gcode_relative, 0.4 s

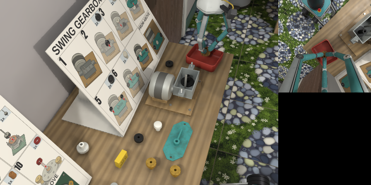R 375 -298 55, 0 -1 -100, 99 16 0, 9, tips 0 -12 199, 9 5 199, -9 5 199. Camera 371 425 648, 21 -63 -75, -97 -24 -6

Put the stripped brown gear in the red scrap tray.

G91 G1 X-0.1 Y-0.1 Z-12.8 A0.0 B0.0 C0.0 S0.0
